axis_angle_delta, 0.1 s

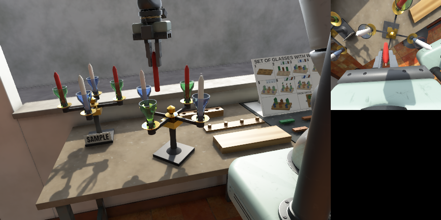R 396 333 362, 0 0 -100, -50 -87 0, 17. Base. Camera -282 416 488, 91 -14 -40, -18 -98 -7

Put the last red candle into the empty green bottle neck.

position: -4.3 2.4 3.0; rotation: 0.20 0.98 0.09 0.2; gripper: 1.3
base: 0.0 0.0 0.0
